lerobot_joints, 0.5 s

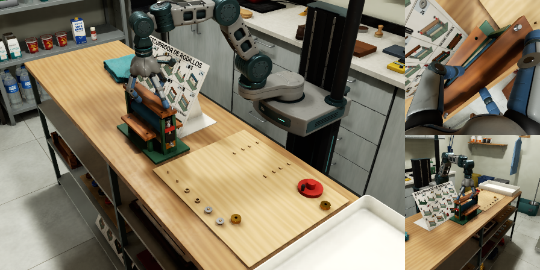R joints 15 -1 23 77 -1 80 -14, 633 -142 191, 0 0 -100, 100 1 0, 53, tips 0 -37 157, 125 0 137, 0 35 156, -125 0 137. Torso joints 590. Base. Camera 1209 986 875, -48 -67 -56, -81 59 0
{"j1.pos": 14.9, "j2.pos": -1.2, "j3.pos": 23.3, "j4.pos": 76.9, "j5.pos": -0.5, "j6.pos": 80.0, "j7.pos": -13.8, "grip.pos": 33, "thumb_x.pos": 0.0, "thumb_y.pos": -36.6, "thumb_z.pos": 156.6, "index_x.pos": 125.2, "index_y.pos": 0.0, "index_z.pos": 136.6, "middle_x.pos": 0.0, "middle_y.pos": 35.3, "middle_z.pos": 156.1, "ring_x.pos": -125.1, "ring_y.pos": 0.0, "ring_z.pos": 136.7, "t1.pos": 589.7, "forward.pos": 0.0, "left.pos": 0.0, "turn_left.pos": 0.0}

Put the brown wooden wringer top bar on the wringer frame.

{"j1.pos": 14.9, "j2.pos": -1.2, "j3.pos": 23.4, "j4.pos": 79.1, "j5.pos": -0.4, "j6.pos": 77.6, "j7.pos": -13.9, "grip.pos": 24, "thumb_x.pos": 0.0, "thumb_y.pos": -19.9, "thumb_z.pos": 151.1, "index_x.pos": 125.5, "index_y.pos": 0.0, "index_z.pos": 136.4, "middle_x.pos": 0.0, "middle_y.pos": 8.2, "middle_z.pos": 144.4, "ring_x.pos": -125.4, "ring_y.pos": 0.0, "ring_z.pos": 136.4, "t1.pos": 589.7, "forward.pos": 0.0, "left.pos": 0.0, "turn_left.pos": 0.0}
